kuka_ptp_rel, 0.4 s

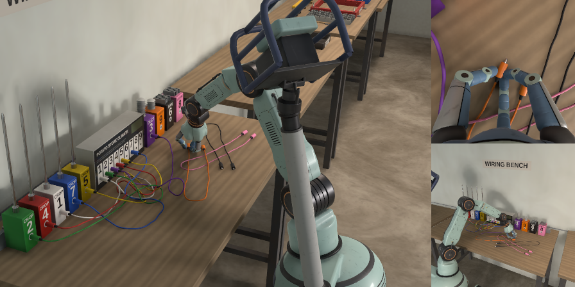R joints 29 15 103 -13 26 142, 483 -313 11, 29 -37 -88, -91 -39 -13, 7, tips 0 -19 146, 7 5 145, -5 5 141. Torso joints 80. Base. Camera -301 1491 1005, 32 -84 -45, -93 -37 3

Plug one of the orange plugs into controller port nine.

PTP_REL {A1 0.17, A2 -1.51, A3 -0.38, A4 0.95, A5 1.72, A6 -1.16}
GRIP(28.3)
SET_thumb({thumb_x 0.0, thumb_y 15.3, thumb_z -11.6})
SET_index({index_x -15.9, index_y -9.5, index_z -20.1})
SET_middle({middle_x 16.3, middle_y -9.3, middle_z -17.3})
